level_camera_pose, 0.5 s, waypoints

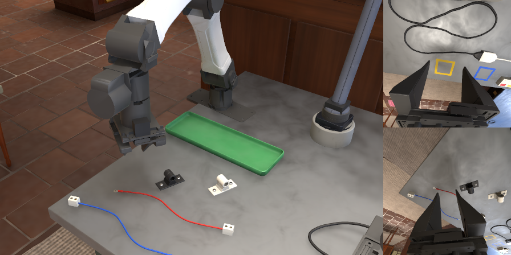R -123 551 719, -1 100 -6, 93 3 36, 37. L 303 511 383, 1 100 0, 79 -1 -61, 75. Camera 1495, 0 57 82, 100 0 0
R469638430499600494593503536037 L576628346501600500579499439075

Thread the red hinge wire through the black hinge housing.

R471643423501600497557502582030
